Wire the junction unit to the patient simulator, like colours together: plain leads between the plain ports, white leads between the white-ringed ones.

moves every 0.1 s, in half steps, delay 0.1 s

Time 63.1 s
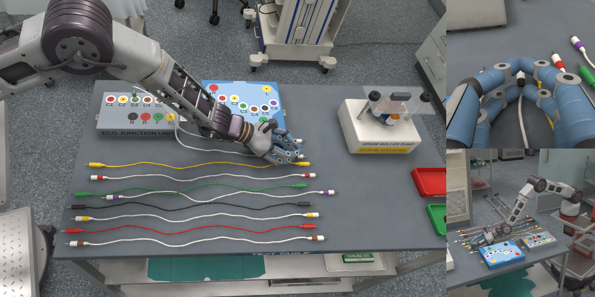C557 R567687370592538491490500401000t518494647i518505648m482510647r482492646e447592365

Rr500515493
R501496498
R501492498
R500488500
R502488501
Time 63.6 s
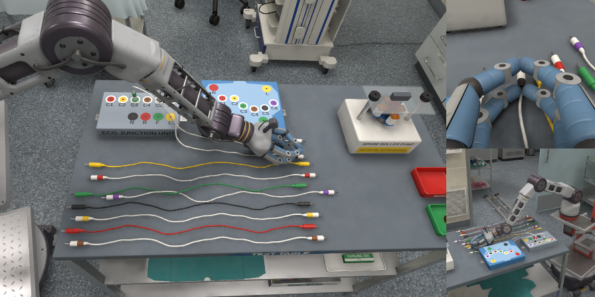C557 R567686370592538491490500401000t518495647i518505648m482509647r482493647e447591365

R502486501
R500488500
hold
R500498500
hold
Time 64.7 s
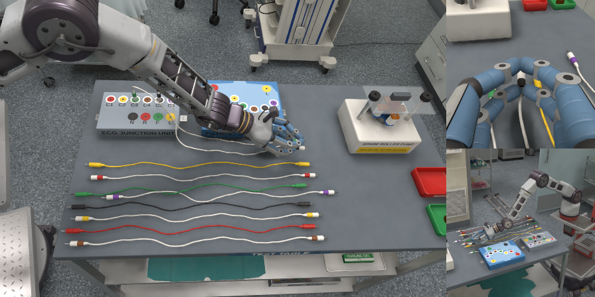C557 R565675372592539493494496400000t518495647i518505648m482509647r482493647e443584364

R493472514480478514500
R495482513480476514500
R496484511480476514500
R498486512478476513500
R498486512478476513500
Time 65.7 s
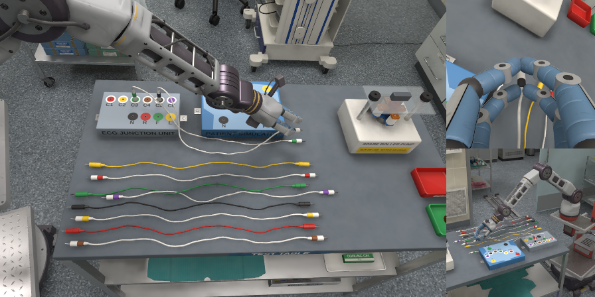C557 R562666380579561511541462417000t518495647i518505648m482509647r482493647e437572361

R496490518477474511500
R496490518477474511500
R494490517477474511500
R494490515477474511500
R493494514477474511500
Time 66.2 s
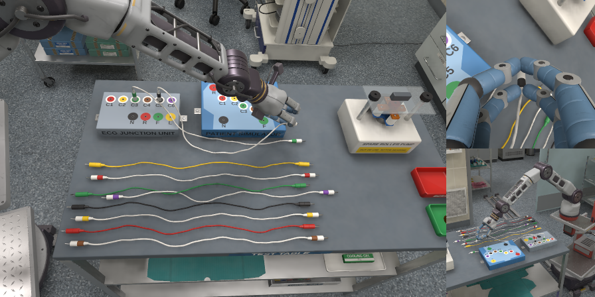C557 R560664384569571514563451440000t518495647i518505648m482509647r482493647e436571361

R494494515477474511500
R494494515478474509500
R493494514478474509500
R493494514475474510500
R494494517475474510500
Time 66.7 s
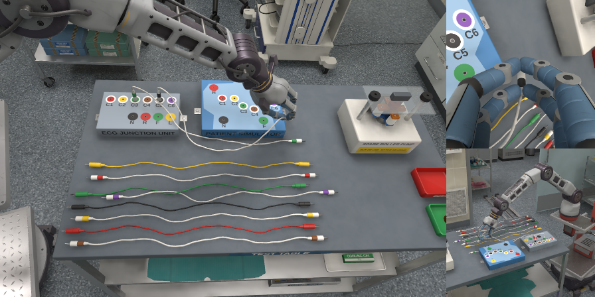C557 R558662388559580513579447469000t518495647i518505648m482509647r482493647e436572363

R494496517477474511500
R493496514478474509500
R493498514478474509500
R492496516477476511500
R494496517477476511500
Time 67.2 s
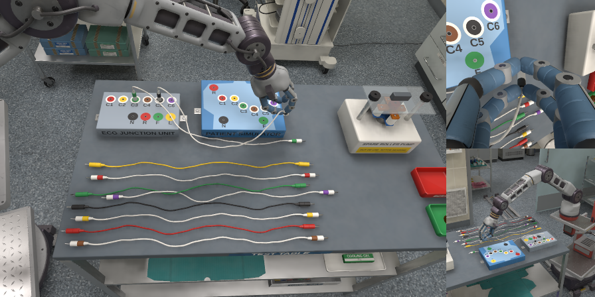C557 R555661392549587507587450502000t518495647i518505648m482509647r482493647e437575367

R493496514477474511500
R493498514477474511500
R492496516475476510500
R494498517475476510500
R493498514476476512500
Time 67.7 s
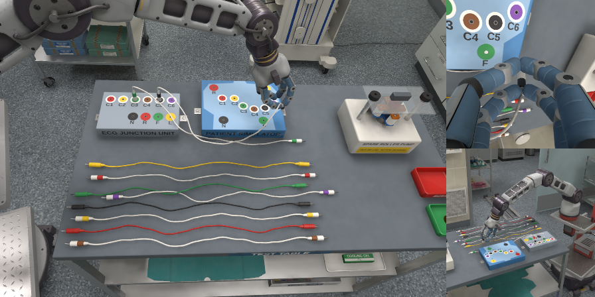C557 R553661396540592497587463532000t518495647i518505648m482509647r482493647e439580372

R493498514476476512500
R493498514477476511500
R492498516477476511500
R490496520474476512500
R490496526474476512500
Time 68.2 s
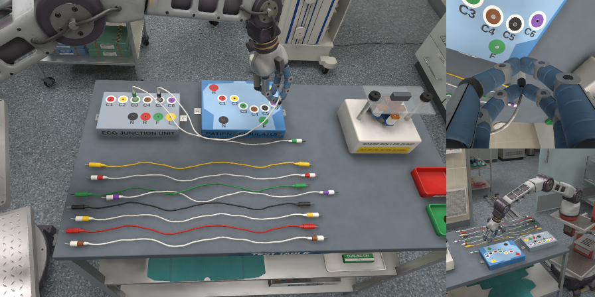C557 R551660400532593484579482558000t518495647i518505648m482509647r482493647e442587378

R485500541479476511500
R478504554483478511500
R481518544489486507500
R490530526494494504500
R496522511
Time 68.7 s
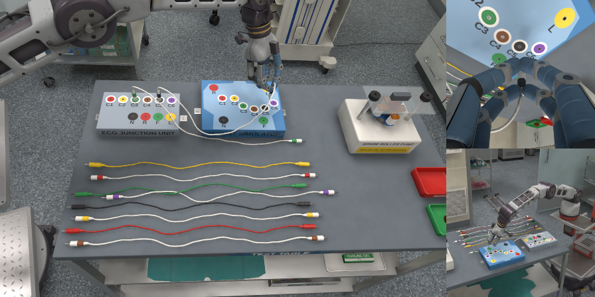C557 R546662410528593474568499573000t518495647i518505648m482509647r482493647e442596387

hold
R500498500
hold
hold
hold
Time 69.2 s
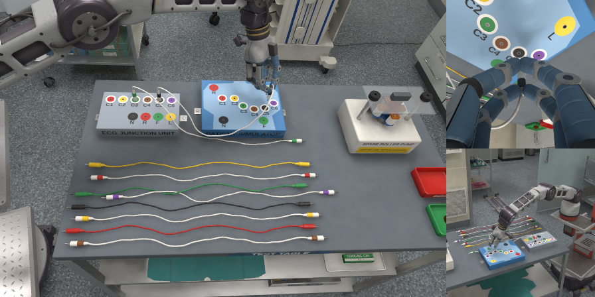C557 R546664411527593474568500573000t518495647i518505648m482509647r482493647e442598389

hold
hold
hold
hold
hold
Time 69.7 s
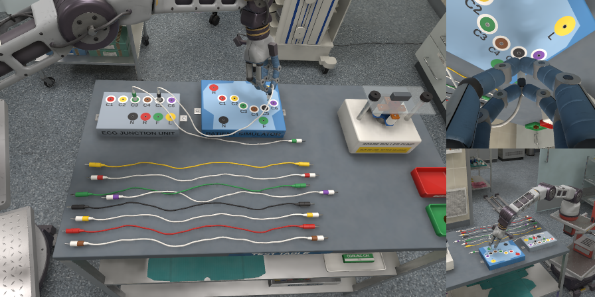C557 R546664411527593474568500573000t518495647i518505648m482509647r482493647e442598388

hold
R498504499501500503500
R499508497502500505500
R500510496502500505500
R500510496
R499512497501500503500
R498512499
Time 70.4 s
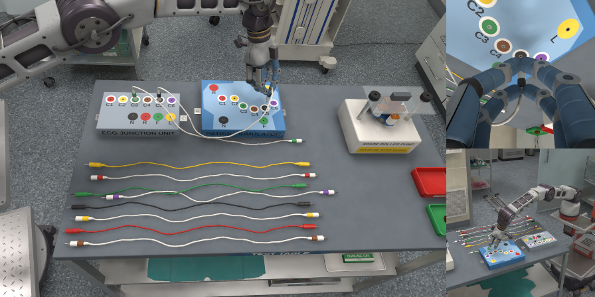C557 R545666410525594476568501573000t518495647i518505648m482509647r482493647e443600388

R500512500
R500510500
R500512500
R500510500
R499512502
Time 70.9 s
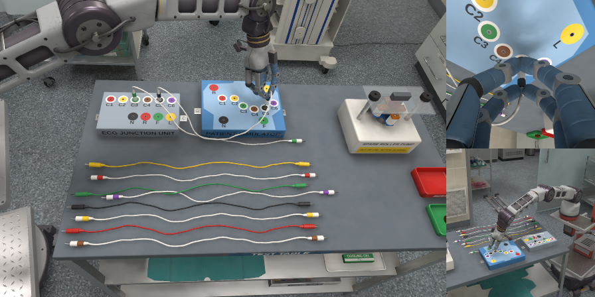C557 R545669410524594476568502573000t518495647i518505648m482509647r482493647e444601388

R500512500
R500510500
R500512500
R500512500
R500512500
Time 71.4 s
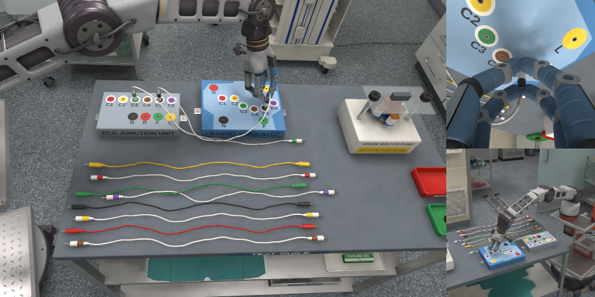C557 R545672410524594476568501573000t518495647i518505648m482509647r482493647e444602388

R500512500
R500514500
R500516500
R500518500
R498522499
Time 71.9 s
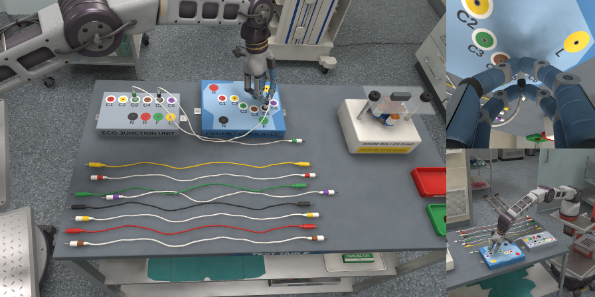C557 R545674410525594476568501573000t518495647i518505648m482509647r482493647e444602388

R498524499t500508497i500488495m500489496r500510497
R500520500
hold
Ri500488494r500510496
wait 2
R500502500500500500500
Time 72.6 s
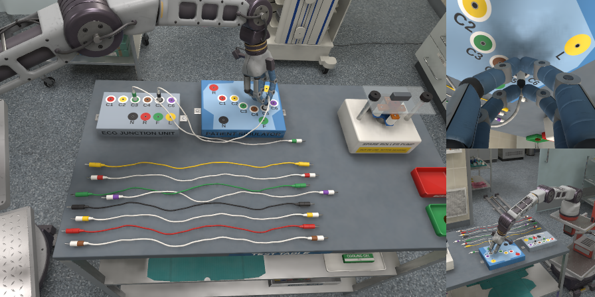C557 R545676410525594475568501573000t518495647i518506648m482509647r482492646e444602388

hold
Rt500508496i500487494m500488495r500511495
Rt500509496i500486494m500487495r500513495
Rt500510495i500484492m500486494r500514494
R500500500500500500500t500511494i500483491m500485493r500515493
Rt500511495r500516493
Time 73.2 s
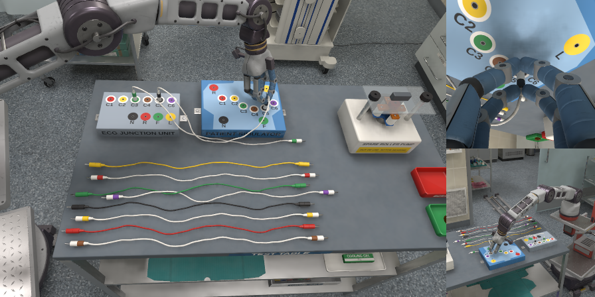C557 R545675410526593475568501573000t518495647i518506648m482509647r482492647e444602388

hold
Rm500485493
R500500500i500483492
hold
Rr500515493
hold
Rt500510495
Rt500505497i500490495m500490496r500509496
Rt500496498i500501497m500500498r500500498
Rt500491500i500508499m500505500r500494500
Ri500509500m500506500r500493500
Rm500505500r500494500
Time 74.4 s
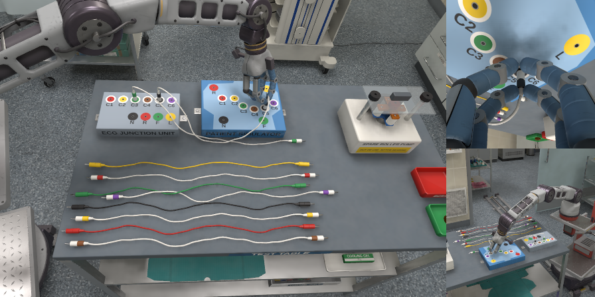C557 R545675411526593475568501573005t518489646i518509646m482511647r482489646e444602388

Rr500497500
Rm500501500
R499496502r500501500
R491478507501500503500
R485460512504502500500
R490452511507514492500
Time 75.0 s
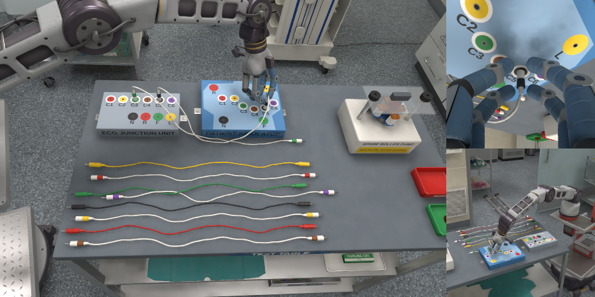C557 R544673411525594475568501573013t518486647i518514647m482515647r482485646e443601389

R495454509511526487500
R500462506512530485500
R506468502512532485500
R509476499514532486500
R510478497514530486500
